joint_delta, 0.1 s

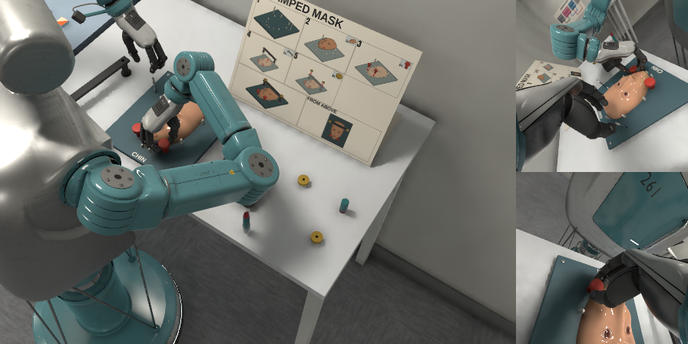R joints 69 18 -72 103 101 -98 -79, 312 -28 44, 0 1 -100, -96 27 0, 18, tips 16 29 124, 23 64 125, 6 61 124. L joints 121 56 -116 126 103 -40 -12, 400 131 133, 0 0 -100, -26 97 0, 38, tips 15 -20 125, 24 -73 125, 6 -73 125. Torso joints 279. Base. Camera -87 -738 1154, 38 38 -84, 72 -70 2

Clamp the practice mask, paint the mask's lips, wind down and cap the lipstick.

R497501497499495500497485t502528489i498484495m499488495 L501499501499502499499501t500500500i499499501m500500500
